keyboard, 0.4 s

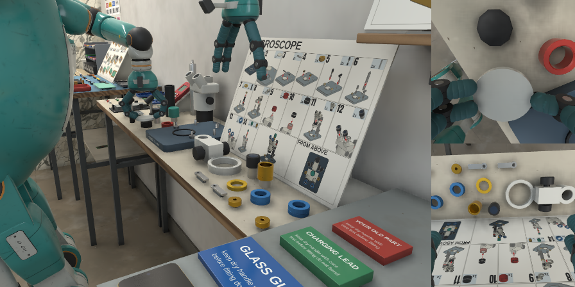R 47 73 704, 0 100 0, -49 0 87, 126, tips 0 -75 146, 12 74 147, -12 74 147. L -219 261 1049, 1 100 -1, 100 -1 -2, 49, tips 0 34 132, 12 -32 131, -12 -31 131. Base. Camera 305, 0 31 95, 100 0 0

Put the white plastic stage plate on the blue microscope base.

L> d3 r3 s1 x15
